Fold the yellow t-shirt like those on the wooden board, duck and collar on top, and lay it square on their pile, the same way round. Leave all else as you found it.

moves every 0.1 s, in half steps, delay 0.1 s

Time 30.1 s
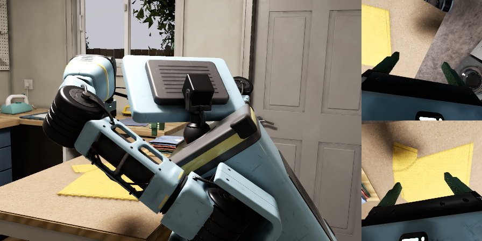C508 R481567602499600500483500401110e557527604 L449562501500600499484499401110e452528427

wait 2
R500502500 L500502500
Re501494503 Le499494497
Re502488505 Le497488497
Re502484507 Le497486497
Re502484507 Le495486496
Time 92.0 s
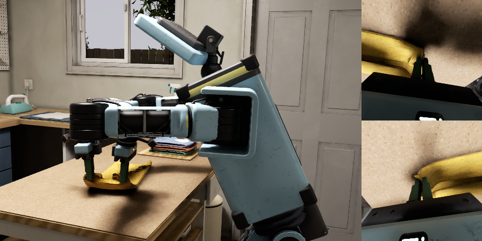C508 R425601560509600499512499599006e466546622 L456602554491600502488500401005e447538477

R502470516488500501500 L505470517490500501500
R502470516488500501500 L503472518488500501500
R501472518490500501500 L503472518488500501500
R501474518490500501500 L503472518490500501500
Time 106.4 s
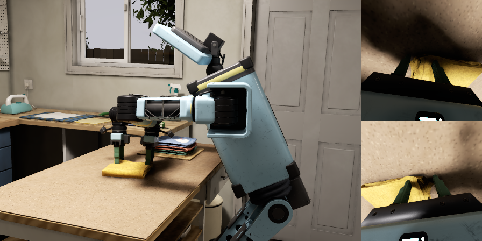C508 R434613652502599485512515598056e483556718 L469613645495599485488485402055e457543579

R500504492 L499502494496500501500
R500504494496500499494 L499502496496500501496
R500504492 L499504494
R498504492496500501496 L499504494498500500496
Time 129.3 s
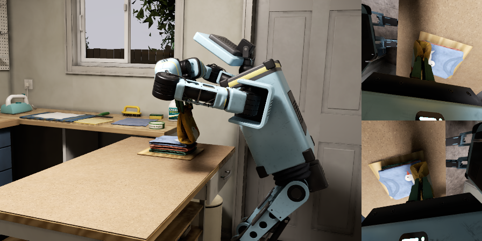C508 R512559725521597490593477470007e546515793 L502560690523597496407523530005e487523617

R477514508496500491500 L476514506496500491500
R477516508496500491500 L476518506497502493500
R477516508499500492500 L477518508497502493500
R479518507499500492500 L479518507498500490500e499504512
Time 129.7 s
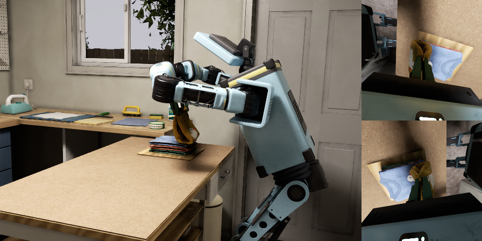C508 R507563727527595487591470471007e544517791 L497563692529595494409529530005e486526619

R477520508499502492500 L478518505498500490500e500498509
R477520508498502490500 L476520506497500493500e500496511
R477520508498500490500 L477520508497500493500e500496515
R479522507499500492500 L479520507499500492500
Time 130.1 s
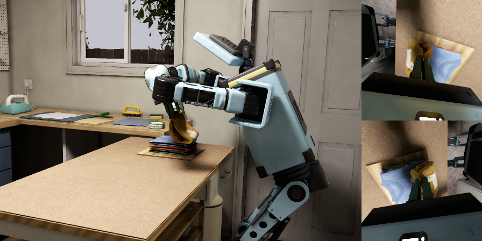C508 R502567729533593486589464471007e541521788 L492568693535593492411536528005e486527622

R481524506499500492500 L478522505498500490500
R478522505497500493500 L478524505496500491500
R478524505496500491500 L478524505497500493500
R479526507498500490500 L479526507497500493500
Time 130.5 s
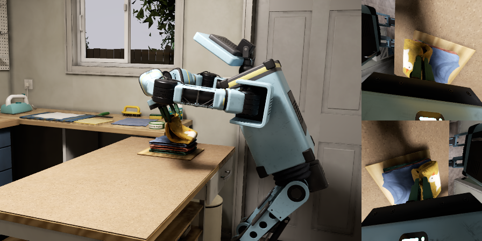C508 R497572730539591484586458472007e538525785 L487573695542590490414543527005e485529626

R479526507499500492500 L479526507499502492500
R479528507499500492500 L480528505499502492500
R481528506499500492500 L480528505497500493500
R483526506498500495500 L483526506497500493500
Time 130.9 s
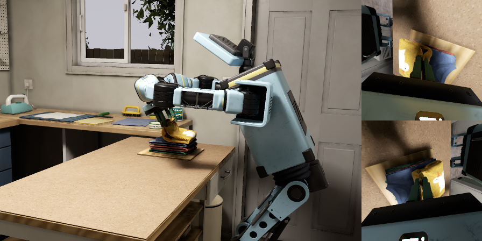C508 R493578731545587482583451473007e535530781 L483579696547587489417548527005e485534630

R485524505498500495500 L485524505498500495500
R487524506499500494500e491510480 L486524504498500495500
R486522504499500494500 L486524504498500495500
R486522504 L486522504498500496500
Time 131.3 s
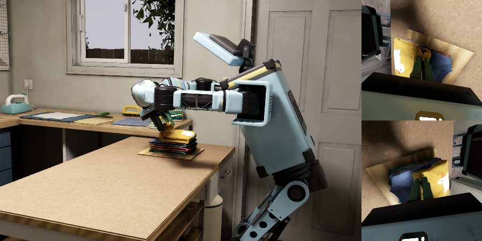C508 R489583733549585481581448474007e532534776 L479584698551585487419553526005e486537635

R489524505498500496500 L488522503498500496500
R489522505498500495500 L488522503499500494500
R488520503 L488522503
R490520502500500496500 L490520502498500496500
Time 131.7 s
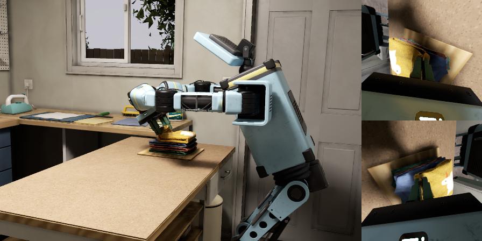C508 R487588734552583479579445475007e530538772 L476589698554583487421556525005e486540639

R493516503 L493516503
R495512502 L495512502
R496508502499500498500 L496508500
L497504499
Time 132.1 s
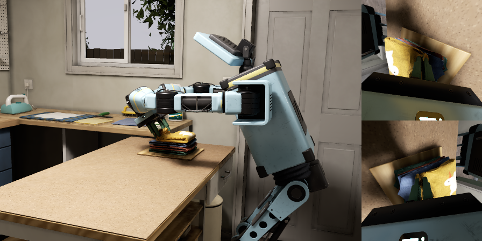C508 R485591734553582479578443475007e529540768 L475592699555582486422557525005e487542642

L500502500499500498500
hold
hold
hold
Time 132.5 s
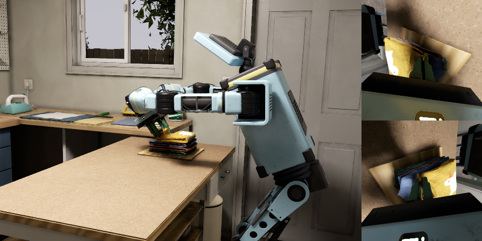C508 R485591734554582479578443475007e529541768 L475592699556582486422558525005e487543643

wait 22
R499502503 L498502501
R500504504 L499504503
R502504504 L500504504
R502504505500500500508 L500504504501500502510
R500502504501500502500
